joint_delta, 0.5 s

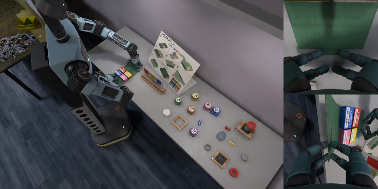R joints 45 16 -122 116 -1 -84 102, 223 17 58, 48 20 -85, 79 33 52, 0, tips 19 -10 127, 19 6 126, -19 6 126, -19 -8 127. L joints 37 30 -72 78 45 -69 -17, 438 157 -7, 4 1 -100, -40 92 -1, 31, tips 19 23 108, 19 -23 109, -19 -12 103, -19 11 103. Torso joints 862. Base. Camera 252 -810 1233, 10 48 -87, 94 -33 -8

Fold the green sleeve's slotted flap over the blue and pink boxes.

R574478661451864524319500t500508498i500488495m500488494r500515494 L499498498494496503501485t500490495i500514493m500500500r500500500 B500500500
